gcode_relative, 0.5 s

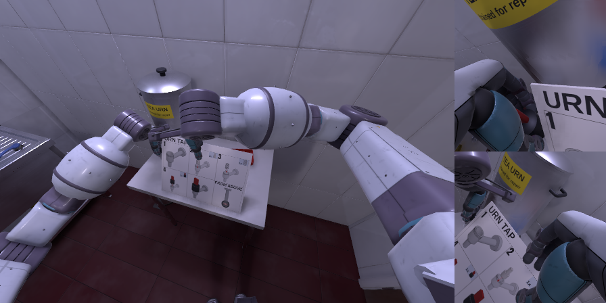R 522 48 333, 5 2 -100, 99 10 6, 41, tips 21 27 153, 33 89 155, 9 88 154. L 696 270 185, -1 1 -100, -95 -33 0, 33, tips 22 -30 153, 34 -84 155, 9 -84 154. Base. Camera 140 -10 721, 67 -8 -74, -12 -99 0

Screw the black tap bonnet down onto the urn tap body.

T1 G91 G1 X0.0 Y0.0 Z0.0 A0.0 B0.0 C0.0 S41.2
T2 G91 G1 X-0.4 Y0.4 Z-1.2 A-0.8 B0.3 C-45.7 S16.7
T2 M100 (thumb) 0.2 -7.0 -1.8
T2 M100 (index) -0.1 5.0 -1.8
T2 M100 (middle) -0.1 4.2 -1.2
